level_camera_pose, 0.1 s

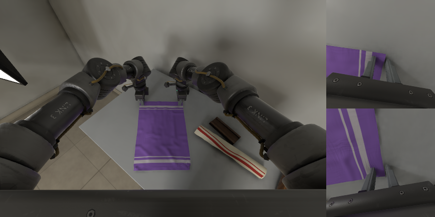R 103 658 532, 0 100 0, -6 0 100, 26. L -129 658 533, 0 100 0, 4 0 100, 26. Base. Head 0 54. Camera 671, 0 81 59, 100 0 0
R526664383500600500494500600026 L468664383500600500504500600026 B500500500 E500500

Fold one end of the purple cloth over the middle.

R526665383500600500494500600000 L468665383500600500504500600000 E500499
